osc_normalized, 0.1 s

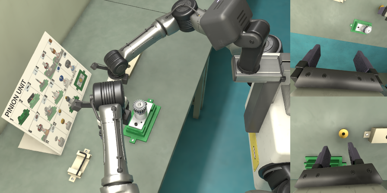R 570 -352 81, 12 -2 -99, -15 -99 0, 50. L 492 6 399, 4 -8 -100, -29 -96 6, 94. Base. Camera 320 497 1285, 9 -55 -83, -100 -6 -6

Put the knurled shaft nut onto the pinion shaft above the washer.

[0.035, -0.037, -0.052, 0.006, 0.054, 0.006, -0.07, 0.000, 0.000, 0.000, 0.000, 0.000, 0.000, -1.00, 0.000, 0.000, 0.000]
